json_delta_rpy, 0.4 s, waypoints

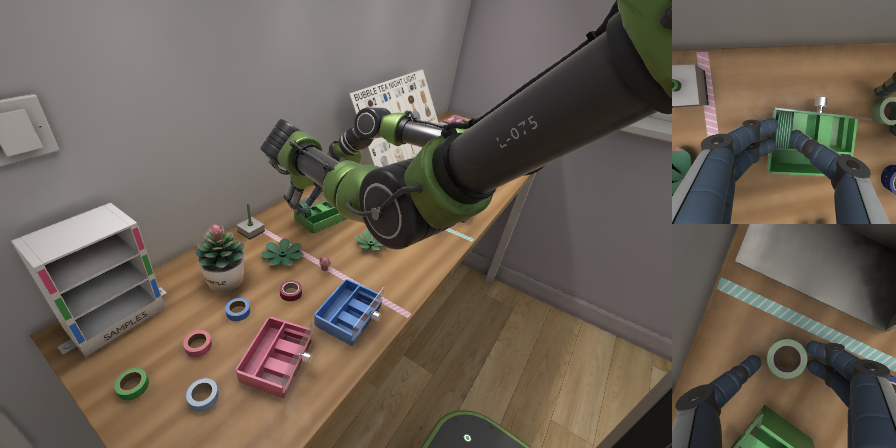R 716 -197 825, 12 -19 -97, -84 -54 0, 50, tips 0 -34 145, 12 33 147, -12 33 147. L 695 -21 857, 28 -14 -95, -14 -98 10, 11, tips 0 13 144, 12 -14 146, -12 -14 146. Base. Camera 131 523 1354, 52 -62 -58, -75 -66 4

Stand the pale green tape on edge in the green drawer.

{"right": {"position": {"x": -0.3, "y": -0.8, "z": -4.8}, "rotation": {"roll": 0.1, "pitch": 0.0, "yaw": 0.0}, "grip": 0.30, "thumb": {"thumb_x": 0.0, "thumb_y": 6.5, "thumb_z": -0.5}, "index": {"index_x": 0.0, "index_y": -5.8, "index_z": -0.5}, "middle": {"middle_x": 0.0, "middle_y": -6.0, "middle_z": -0.5}}, "left": {"position": {"x": -1.2, "y": -10.1, "z": -6.8}, "rotation": {"roll": 9.3, "pitch": -1.6, "yaw": -0.2}, "grip": 0.00, "thumb": {"thumb_x": 0.0, "thumb_y": -8.5, "thumb_z": -3.5}, "index": {"index_x": 0.0, "index_y": 7.5, "index_z": -2.7}, "middle": {"middle_x": 0.0, "middle_y": 7.5, "middle_z": -2.7}}}
